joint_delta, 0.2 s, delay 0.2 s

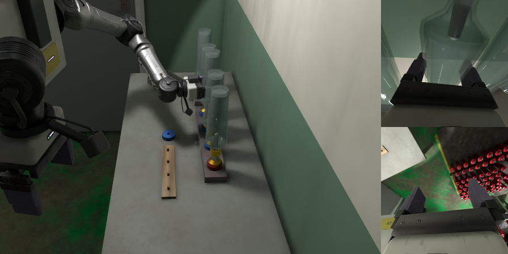R joints 5 106 9 114 111 -96 26, 363 -478 540, 0 0 -100, 0 -100 0, 94. L joints 34 59 -73 107 -44 -74 113, 536 388 239, 93 37 0, -37 93 0, 73. Torso joints 416. Base. Camera 627 -823 915, -11 80 -59, 99 15 2

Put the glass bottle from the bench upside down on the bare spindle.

R499501501500501500500500 L497483481461480502530490 B500500500
